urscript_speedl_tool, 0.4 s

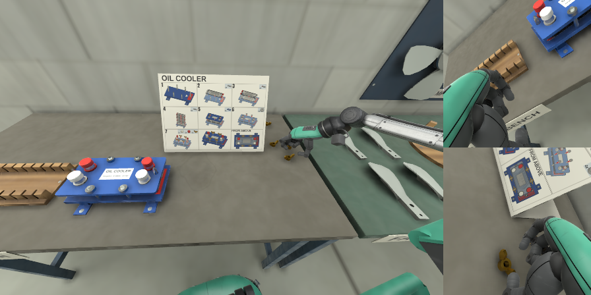R 294 409 416, 0 100 0, -81 0 59, 22, tips 16 21 106, 17 73 108, 6 43 74, -10 41 66, -21 39 59. L -511 318 29, 0 100 0, 9 0 -100, 27, tips 16 -18 107, 16 -76 108, 7 -43 74, -10 -40 66, -22 -39 60. Base. Head -15 36. Camera 1297, 2 68 73, 100 -3 0

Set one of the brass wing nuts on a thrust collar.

speedl(in_tool([-0.001, 0.000, 0.019, -0.01, 0.01, 0.00]), a=5) # right
rq_move(198) # right
set_thumb([0.000, 0.000, 0.000]) # right
set_index([0.000, 0.000, 0.000]) # right
set_middle([0.000, 0.000, 0.000]) # right
set_ring([0.000, 0.000, 0.000]) # right
set_little([0.000, 0.000, 0.000]) # right
speedl(in_tool([0.000, 0.000, 0.000, 0.00, 0.00, 0.00]), a=5) # left
rq_move(182) # left
set_thumb([0.000, 0.000, 0.000]) # left
set_index([0.000, 0.000, 0.000]) # left
set_middle([0.000, 0.000, 0.000]) # left
set_ring([0.000, 0.000, 0.000]) # left
set_little([0.000, 0.000, 0.000]) # left
set_base([0.000, 0.000, 0.000])
set_head([0.00, 0.00])
